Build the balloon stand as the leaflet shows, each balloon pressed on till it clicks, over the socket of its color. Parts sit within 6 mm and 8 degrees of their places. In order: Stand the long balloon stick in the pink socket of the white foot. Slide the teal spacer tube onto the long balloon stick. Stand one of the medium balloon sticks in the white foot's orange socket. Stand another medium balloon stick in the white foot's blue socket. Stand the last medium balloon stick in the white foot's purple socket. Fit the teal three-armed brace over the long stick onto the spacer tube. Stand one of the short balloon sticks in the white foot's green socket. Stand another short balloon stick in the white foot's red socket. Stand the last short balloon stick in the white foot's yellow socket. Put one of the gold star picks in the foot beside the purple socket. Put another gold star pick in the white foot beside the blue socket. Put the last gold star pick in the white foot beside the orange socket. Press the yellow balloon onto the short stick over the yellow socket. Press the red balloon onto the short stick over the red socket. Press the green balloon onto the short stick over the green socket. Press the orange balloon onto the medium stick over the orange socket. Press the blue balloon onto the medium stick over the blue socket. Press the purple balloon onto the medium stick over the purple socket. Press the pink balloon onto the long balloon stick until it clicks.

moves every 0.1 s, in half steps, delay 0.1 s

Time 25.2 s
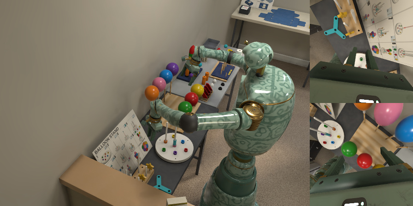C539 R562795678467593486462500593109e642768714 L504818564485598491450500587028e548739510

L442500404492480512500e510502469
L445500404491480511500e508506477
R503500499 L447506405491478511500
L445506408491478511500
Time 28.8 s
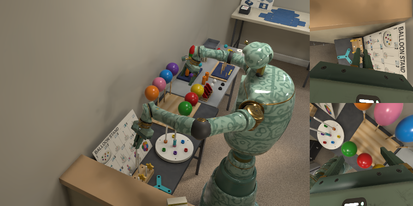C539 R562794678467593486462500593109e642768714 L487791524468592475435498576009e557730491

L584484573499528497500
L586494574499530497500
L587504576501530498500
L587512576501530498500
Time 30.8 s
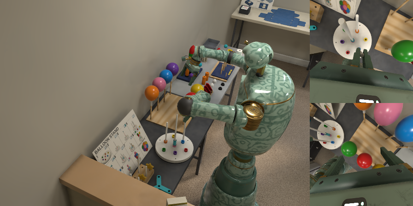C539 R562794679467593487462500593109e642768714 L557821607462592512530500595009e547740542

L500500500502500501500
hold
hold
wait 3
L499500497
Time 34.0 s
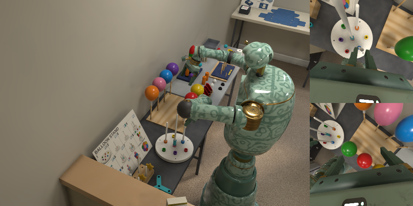C539 R562794678467593486462500593109e642768714 L560825605462592513531500595022e547744543

L475476446498496499503
L451482424499496497500
L432486409499496494500
L421488407498494496500
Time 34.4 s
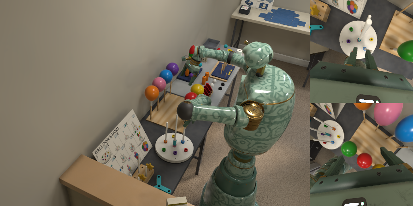C539 R562795679467593486462500593109e642768714 L555819594463592511529500596025e546739529

L413490409498494496503
L408492413498494496500
L406494417499494494500
L405496418499492494500e529498433
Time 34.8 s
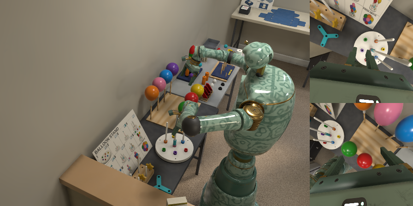C539 R562794678467593486462500593109e642768714 L536817574466593509525500597028e550738502

L401498421498492496500e524498451
L399502424498494496500
L400506427498494496500
L404510432498494496500
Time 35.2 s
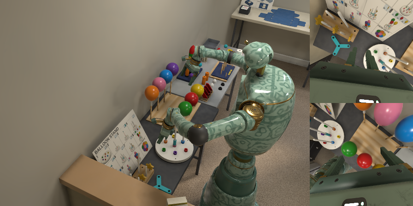C539 R562794679467593487462500593109e642768714 L514817556469595507519499598028e556739490

L409512438499494497500
L427514454499494497500
L450512471499496497500
L475506487
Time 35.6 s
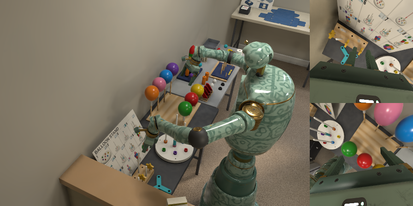C539 R562794678467593487462500593109e642768714 L494819543472596505514499599028e556742490

hold
hold
hold
hold
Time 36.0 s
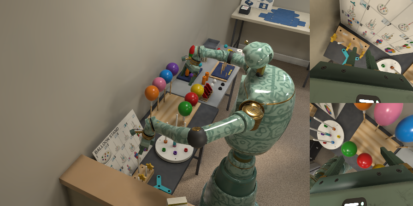C539 R562794678467593487462500593109e642768714 L491820541473596505514499599028e555743491

hold
hold
L502500501
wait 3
L496516500
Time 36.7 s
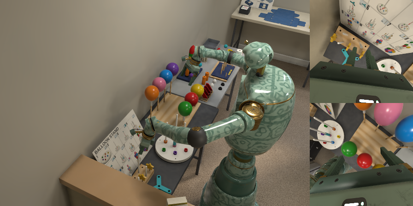C539 R562794678467593487462500593109e642768714 L491820541473596505514499599028e555743491

L490534501
L487544501
L487544501
L490536501
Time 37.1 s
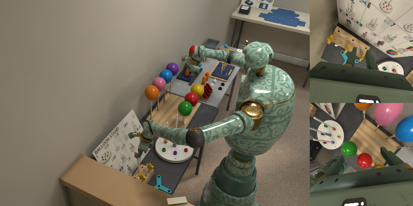C539 R562795678467593487462500593109e642768714 L488828541473596505514499599028e554747494

L493526500
hold
L500502500500500500472
hold
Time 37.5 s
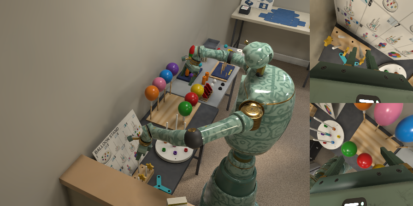C539 R562794678467593487462500593109e642768714 L487833541473596505514499599028e553751497

hold
hold
L501496498
L501474498e500478496
L500450500e500468493
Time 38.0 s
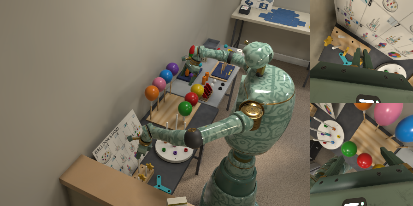C539 R562794678467593487462500593109e642768714 L487833541473596505514499599009e553750497

L502440501
L502442504
L505454518
L512470536498504499500
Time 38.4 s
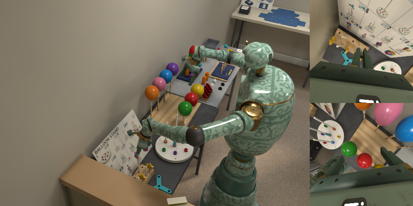C539 R562794678467593487462500593109e642768714 L487821542473596505514499599009e553744494

L525480558498508499500
L543486575500510500500
L564490581500514500500
L583494579500516500500
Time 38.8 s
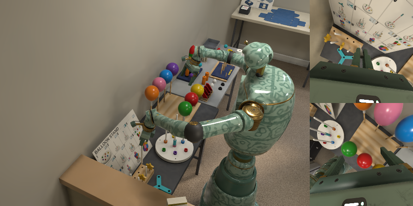C539 R562795679467593487462500593109e642768714 L493816554473596505519500598009e552741498

L596498568500516500500e497480512
L605500562501518498500
L608502557501518498500
L610508551501518498500
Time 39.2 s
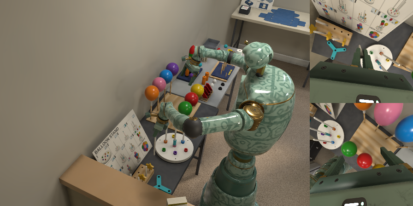C539 R562794678467593487462500593109e642768714 L513816570474596508531500595009e551737501

L607514544501516498500
L601518538501514498500
L579518529500512500500
L553516517500510500500
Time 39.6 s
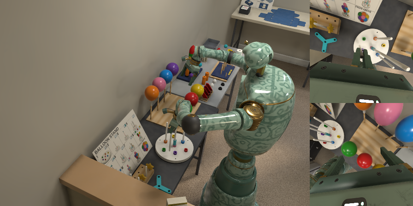C539 R562794678467593487462500593109e642768714 L537818580475596512543500590009e549737507

L529510507
hold
hold
hold
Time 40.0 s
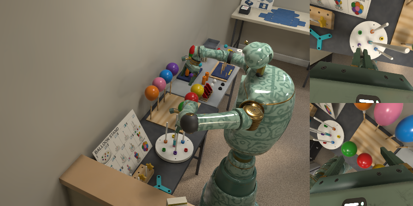C539 R562794678467593487462500593109e642768714 L544821582476596513547500588009e548739510

hold
hold
hold
L498498499
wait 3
L502510501
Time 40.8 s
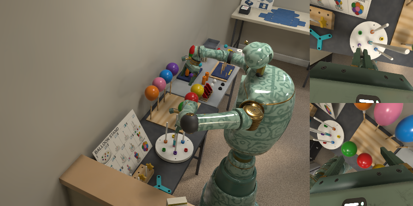C539 R562794678467593487462500593109e642768714 L544821582476596513547500589009e548739509

L502520501
L501522498
L501518498
L500510500
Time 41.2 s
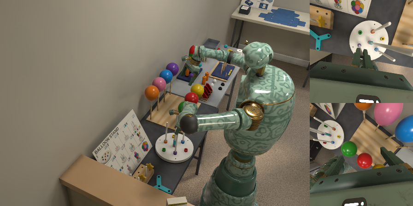C539 R562794678467593487462500593109e642768714 L544824582476596513547500588009e548741510

hold
hold
hold
L503518499
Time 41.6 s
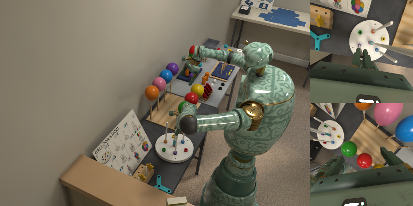C539 R562794678467593487462500593109e642768714 L544826582476596513546500589009e548742510

L503534499
L500534500
L500526500
hold
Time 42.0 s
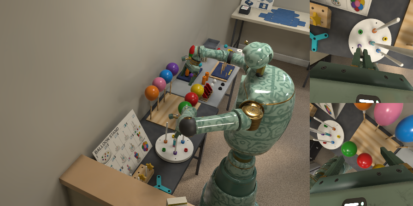C539 R562794678467593487462500593109e642768714 L544831582476596513546500589009e547746511

L501502498500500500513
hold
hold
hold
